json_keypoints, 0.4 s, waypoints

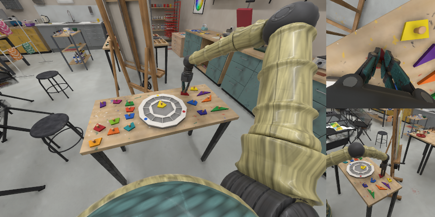R 799 -487 835, 0 0 -100, -74 -67 0, 13. Base. Head -21 43. Camera 128 -31 1349, 68 -26 -68, -36 -93 0
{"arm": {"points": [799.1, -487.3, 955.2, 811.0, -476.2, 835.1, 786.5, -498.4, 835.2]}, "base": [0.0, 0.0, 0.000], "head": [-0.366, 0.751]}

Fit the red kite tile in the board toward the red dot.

{"arm": {"points": [767.1, -437.4, 1009.3, 773.8, -430.7, 889.3, 760.2, -445.5, 889.4]}, "base": [-0.2, 0.0, 0.000], "head": [-0.365, 0.751]}
